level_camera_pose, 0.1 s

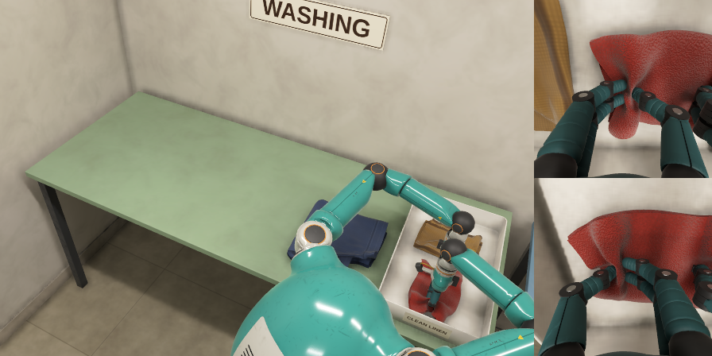R 572 1264 881, 0 100 -1, 45 1 90, 6, tips 0 -16 145, 12 7 147, -12 9 146. L 633 1264 993, 0 100 -1, -46 -1 -89, 6, tips 0 20 145, 12 -3 146, -12 -3 147. Base. Camera 1297, 2 66 75, 100 -3 0
R643816470500600499545501590006t500500500i500500500m500500500 L658816498500600499454499411006t500500500i500500500m500500500 B500500500

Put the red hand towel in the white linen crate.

R643816470500600499545501589000t500505497i500498497m500498498 L658816498500600499454499411000t500492496i500500498m500501497
